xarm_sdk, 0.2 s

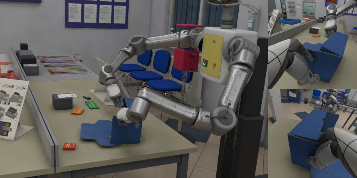R 569 -118 102, -37 6 -93, 12 99 1, 0, tips 17 41 133, 17 60 134, 7 49 67, -12 46 60. L 599 177 126, -41 -50 -76, -67 74 -13, 27, tips 14 -21 134, 17 -80 136, 6 -47 80, -11 -43 72. Base. Camera 984 1581 667, -26 -93 -25, -97 25 5
right.set_servo_cartesian([568.6, -118.0, 102.1, 179.2, -21.7, 173.1])
right.set_gripper_position(0)
right.move_thumb(17.0, 40.6, 132.9)
right.move_index(17.5, 60.2, 134.4)
right.move_middle(6.9, 49.0, 67.4)
right.move_ring(-11.6, 46.4, 59.9)
left.set_servo_cartesian([599.2, 176.8, 125.5, -170.3, -39.5, -144.1])
left.set_gripper_position(219)
left.move_thumb(13.6, -20.7, 134.4)
left.move_index(16.5, -80.4, 135.5)
left.move_middle(6.4, -46.9, 80.3)
left.move_ring(-10.6, -43.4, 71.9)
base.move(0.0, 0.0, 0.0)

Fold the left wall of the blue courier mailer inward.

right.set_servo_cartesian([544.0, -115.5, 109.1, 178.1, -18.5, 171.3])
right.move_thumb(19.5, 61.1, 124.3)
right.move_index(21.0, 41.7, 126.9)
right.move_middle(6.7, 49.0, 66.8)
right.move_ring(-11.6, 46.5, 59.2)
left.set_servo_cartesian([573.5, 178.6, 132.7, -159.8, -36.3, -152.9])
left.set_gripper_position(221)
left.move_thumb(13.4, -21.3, 134.4)
left.move_index(16.0, -81.1, 135.2)
left.move_middle(6.3, -47.0, 80.4)
left.move_ring(-10.6, -44.0, 72.2)
base.move(0.0, 0.2, 0.0)
